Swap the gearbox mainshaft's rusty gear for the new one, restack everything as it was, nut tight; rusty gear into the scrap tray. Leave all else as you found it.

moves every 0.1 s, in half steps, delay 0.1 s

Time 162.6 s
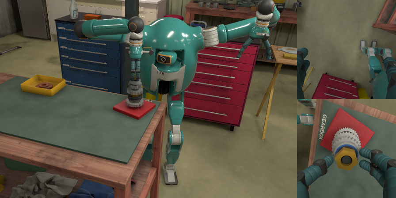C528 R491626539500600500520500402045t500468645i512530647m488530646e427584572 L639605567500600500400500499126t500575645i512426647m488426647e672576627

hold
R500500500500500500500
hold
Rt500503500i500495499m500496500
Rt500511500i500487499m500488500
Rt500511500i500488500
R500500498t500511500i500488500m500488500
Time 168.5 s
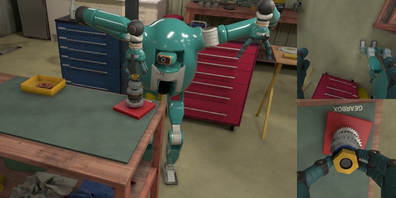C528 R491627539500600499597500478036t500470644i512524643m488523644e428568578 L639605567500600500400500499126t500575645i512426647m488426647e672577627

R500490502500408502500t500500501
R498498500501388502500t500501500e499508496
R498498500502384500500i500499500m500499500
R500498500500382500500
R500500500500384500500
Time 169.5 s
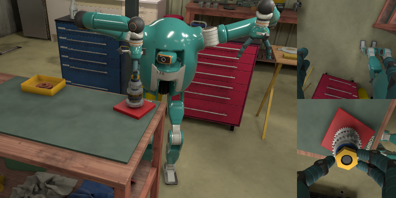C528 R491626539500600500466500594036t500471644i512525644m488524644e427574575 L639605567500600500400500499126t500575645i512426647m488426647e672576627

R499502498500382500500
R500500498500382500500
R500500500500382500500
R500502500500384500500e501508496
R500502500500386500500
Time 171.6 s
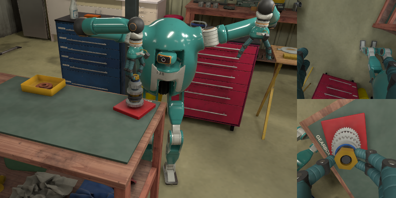C528 R491626539500600500424500436030t500474645i512522646m488521646e426580573 L639605567500600500400500499126t500575645i512426647m488426647e672576627

R499500498500608500500t500510497i500496498e501482506
R499500498500610500500t500510497i500494498m500495498
R499500498500610500500t500512496m500494498
R496500499500608500500
R496500499500610500500
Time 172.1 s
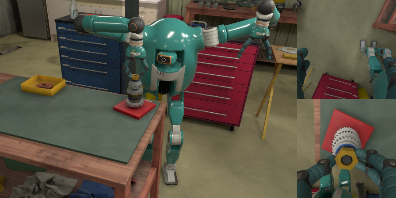C528 R491627539500600500405500531029t500475645i512522646m488521646e427577574 L639605567500600500400500499126t500575645i512426647m488426647e672576627

R496500499500610500500e501484506
R496500499500610500500
R496500499500610500500
R496500499500608500500
R496500501500610500500e501486506
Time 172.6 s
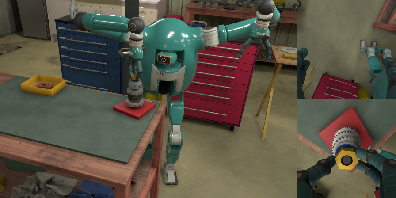C528 R491627539500600500477500597029t500475645i512522646m488521646e427574576 L639605567500600500400500499126t500575645i512426647m488426647e672576627

R496498501500610500500
R496500501500610500500
R498500501500610500500e504484507
R498500501500610500500
R498498501502602500500
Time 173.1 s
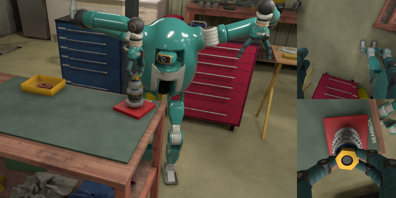C528 R491627539500600499572500570029t500476645i512522646m488522646e427570577 L639605567500600500400500499126t500575645i512426647m488426647e672576627

R498498501502564500500
R500500502500522500500
hold
hold
Rt500507498i500494499m500495499
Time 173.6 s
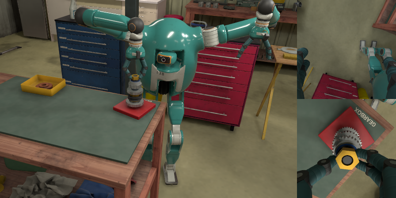C528 R491627539500600500593500537030t500476645i512523646m488522646e427569577 L639605567500600500400500499126t500575645i512426647m488426647e672576627

Rt500502500i500498500m500498500
R500500500t500499500i500501500m500501500
R500500500500492500500t500498500i500502500m500502500
R500500500500456500500t500497500i500503500m500504500
R500500502500416502500t500496500i500504500m500504500
R500500502500396502500t500496500i500505500m500506500e499506498
R500500500500392500500t500497500m500505500
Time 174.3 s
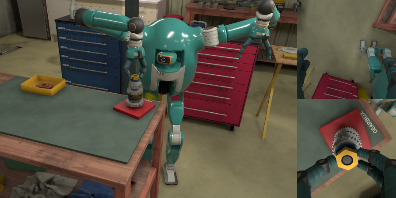C528 R491627539500600500569500572038t500472645i512527647m488527646e427571577 L639605567500600500400500499126t500575645i512426647m488426647e672576627

R500500500500392500500t500498500m500503500
R500502500500394500500
R500498500500392500500
R500498500500392500500e499506498
R500500500500394500500
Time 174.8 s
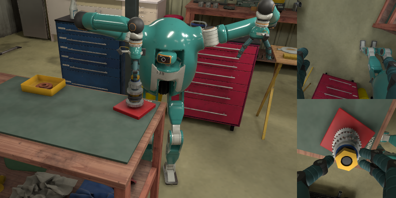C528 R491626539500600500466500594044t500469645i512530647m488530646e427574576 L639605567500600500400500499126t500575645i512426647m488426647e672576627

R500500500500392500500
R500500500500394500500
R500500500500400500500
R500500500500436500500e498504500
hold
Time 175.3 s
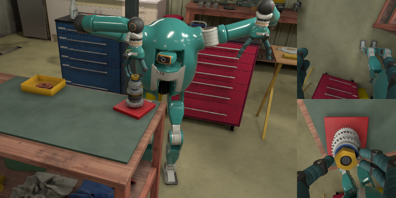C528 R491626539500600500406500534044t500469645i512530647m488530646e426577574 L639605567500600500400500499126t500575645i512426647m488426647e672576627

hold
hold
R500500500500500500500t500504500i500496500m500496500
Rt500512500i500488500m500488500
Ri500488500
R502498500500506500500t500505500i500488500m500488500
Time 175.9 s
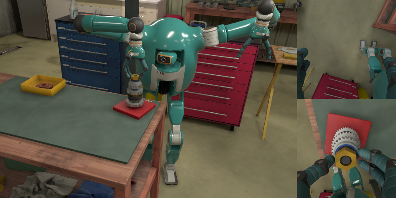C528 R491626539500600500406500533031t500475646i512523647m488523647e426577574 L639605567500600500400500499126t500575645i512426647m488426647e672576627

R500500500500534500500t500504498i500498499m500499499
R500500500500564500500t500511496i500494497m500494497
R502500500500578500500t500518493i500489495m500490495
R500500500500580500500t500519493m500488495e499488506
R500500500500576500500i500486496m500487496
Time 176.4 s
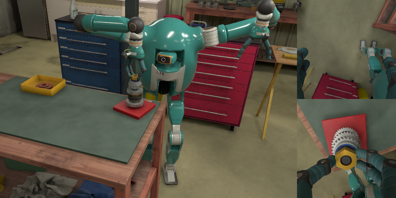C528 R491627539500600500437500578030t500476645i512523647m488523646e427575575 L639605567500600500400500499126t500575645i512426647m488426647e672576627

R500498500500564500500
R500498500500538500500
R498498500500514500500i500487496
hold
hold
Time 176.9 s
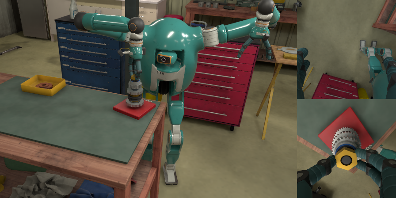C528 R491627539500600500464500593029t500476645i512522647m488523646e427575575 L639605567500600500400500499126t500575645i512426647m488426647e672576627

R498498500500514500500t500524490i500482493m500482494
R498498500500526500500t500526490i500481493m500481494
R496498499500530500500t500526489i500481493
R496498501498530500500
R496498501500532502500
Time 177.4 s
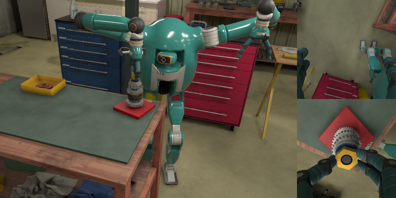C528 R492627539500600500483500599027t500477645i512522646m488520646e427574576 L639605567500600500400500499126t500575645i512426647m488426647e672576627

R496498501500532502500
R496498501500532500500e499490504
R494498501500528500500
R494498501500518500500
hold
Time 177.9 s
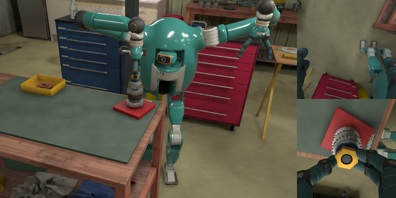C528 R492627539500600500507500600026t500477645i512522646m488519646e427573576 L639605567500600500400500499126t500575645i512426647m488426647e672576627

hold
R493498503500514500500t500529486i500477491m500482493
R493498503500526500500t500532484i500475489m500480492
R493498503500528502500i500474489m500480492
R493498503500528502500
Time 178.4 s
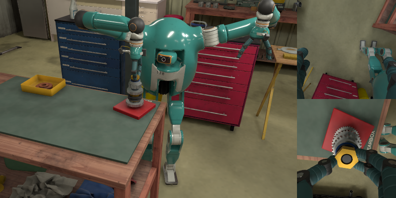C528 R492627539501600500518500598025t500477645i512522646m488518645e427572576 L639605567500600500400500499126t500575645i512426647m488426647e672576627

R491498502500520500500
hold
R491498504
hold
Rt500525489i500480492m500487495
R493498503t500509497i500493498m500495498
R496500501t500499500i500501500m500501500
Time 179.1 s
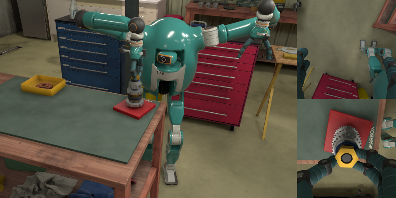C528 R492627539501600500526500597026t500477645i512522646m488518645e427572576 L639605567500600500400500499126t500575645i512426647m488426647e672576627

R496500501t500498500i500502500m500502500
R498500500t500497500i500503500m500503500
Rt500497500i500504500m500504500
R500498498500500502500t500488500i500512500m500515501
R500484500500494500500t500480500i500519500m500524501
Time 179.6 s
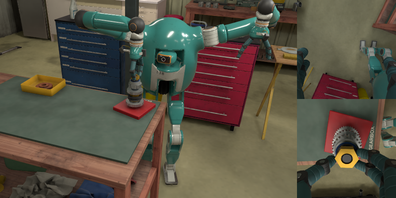C528 R492626539500600500528500596039t500470645i512528647m488525646e428572576 L639605567500600500400500499126t500575645i512426647m488426647e672576627

R501468502500486500500t500480500i500520500m500523501
R504454507500480500500t500487500
R509448516500476500500
R514450536500470500500i500502500
R522458554500466500500e506474512
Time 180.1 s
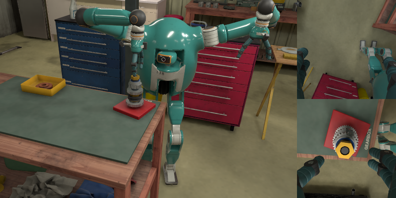C528 R494615543500600500508500600079t500451646i512548647m488547647e429568577 L639605567500600500400500499126t500575645i512426647m488426647e672576627

R529468568500464500500
R531478577502464500500
R532482581502466500500
R531488577500470500500
R525492559500476500500
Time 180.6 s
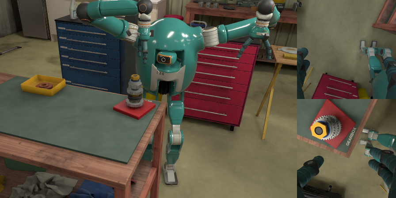C528 R501609561500600499479501598080t500451646i512548647m488547647e431563579 L639605567500600500400500499126t500575645i512426647m488426647e672576627

R517496541502484500500
R510498521502492500500
hold
hold
hold
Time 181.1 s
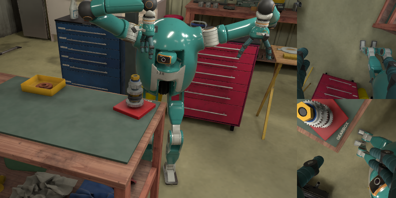C528 R505608569500600500469500595080t500451646i512548647m488547647e432562578 L639605567500600500400500499126t500575645i512426647m488426647e672576627

hold
R500500500
hold
hold
hold
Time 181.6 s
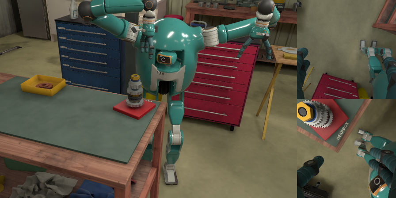C528 R505608569500600500469500595080t500451646i512548647m488547647e432562578 L639605567500600500400500499126t500575645i512426647m488426647e672576627

hold
hold
hold
hold
hold
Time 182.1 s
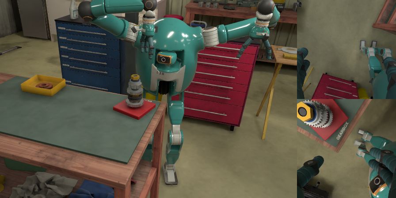C528 R505608569500600500469500595080t500451646i512548647m488547647e432562578 L639605567500600500400500499126t500575645i512426647m488426647e672576627

done
